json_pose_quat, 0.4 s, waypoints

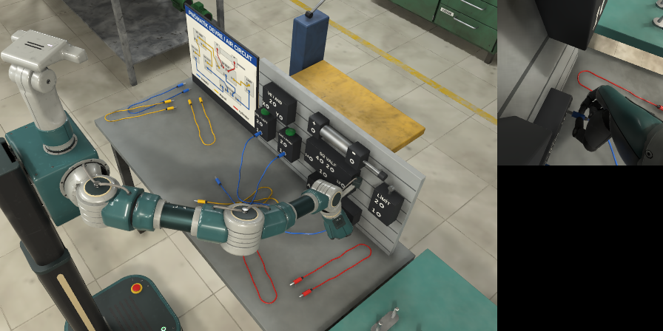R 678 -411 50, 36 46 -81, -1 -87 -50, 0, tips 18 35 106, 19 56 108, 7 45 63, -10 43 56, -21 42 51. Base. Camera -75 -921 1277, 41 53 -74, 79 -61 0
{"arm": {"position": [0.678, -0.411, 0.050], "rotation": [0.251, -0.950, 0.051, -0.177], "gripper": 0.000, "thumb": [0.018, 0.035, 0.106], "index": [0.019, 0.056, 0.108], "middle": [0.007, 0.045, 0.063], "ring": [-0.010, 0.043, 0.056], "little": [-0.021, 0.042, 0.051]}, "base": [0.000, 0.000, 0.000]}

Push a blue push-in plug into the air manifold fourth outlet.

{"arm": {"position": [0.679, -0.411, 0.051], "rotation": [0.251, -0.950, 0.051, -0.178], "thumb": [0.022, 0.057, 0.093], "index": [0.024, 0.034, 0.089], "ring": [-0.011, 0.043, 0.056], "little": [-0.022, 0.042, 0.051]}}
